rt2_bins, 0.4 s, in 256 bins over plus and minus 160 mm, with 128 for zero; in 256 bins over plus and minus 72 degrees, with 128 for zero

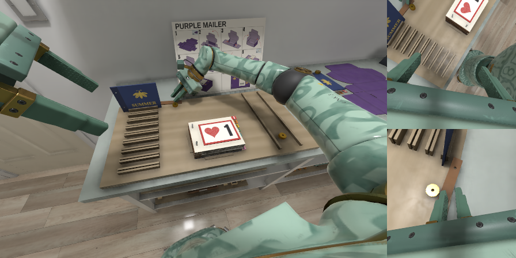R 675 -120 40, 10 68 -73, 92 22 33, 16. L 415 68 267, 8 -46 -88, -99 -17 0, 110. Base. Head -21 51. Camera 203 -27 402, 58 -22 -78, -36 -93 0

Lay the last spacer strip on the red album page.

0 129 129 134 127 129 127 217 128 128 128 128 128 128 0 128 128 128 128 128
